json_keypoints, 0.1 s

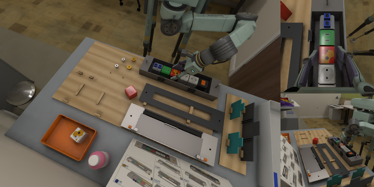R 498 88 60, -6 -45 -89, -99 15 0, 56. Base. Camera 920 -17 624, -42 -7 -90, -24 97 4
{"arm": {"points": [505.5, 141.4, 167.3, 535.6, 82.1, 60.3, 460.2, 93.4, 60.0]}, "base": [0.0, 0.0, 0.000]}

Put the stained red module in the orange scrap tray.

{"arm": {"points": [505.5, 141.3, 167.5, 527.7, 83.3, 60.5, 468.1, 92.2, 60.3]}}
